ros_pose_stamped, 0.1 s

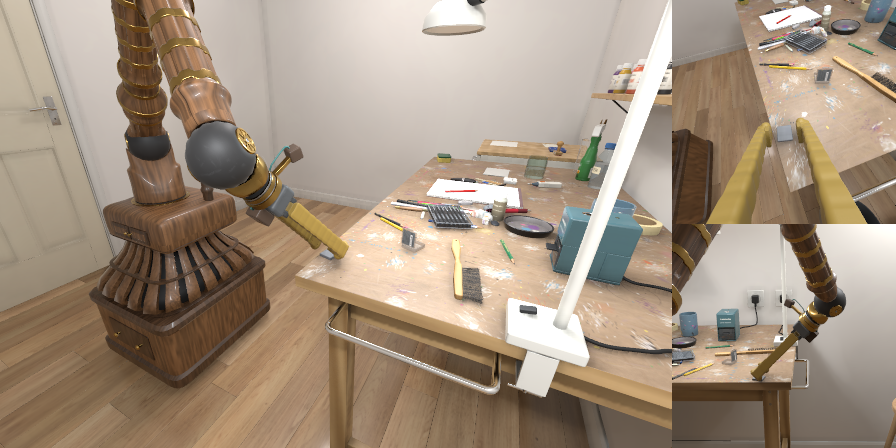R 205 874 36, -68 15 -72, 22 98 0, 50. Camera 741 1179 352, -81 -43 -40, -47 88 0
pose: {position: {x: 0.2055, y: 0.8738, z: 0.0362}, orientation: {x: -0.102, y: -0.921, z: -0.041, w: 0.375}}
gripper: {position: 0.0500}

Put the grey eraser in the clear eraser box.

pose: {position: {x: 0.2041, y: 0.8736, z: 0.0268}, orientation: {x: -0.102, y: -0.921, z: -0.042, w: 0.374}}
gripper: {position: 0.0470}
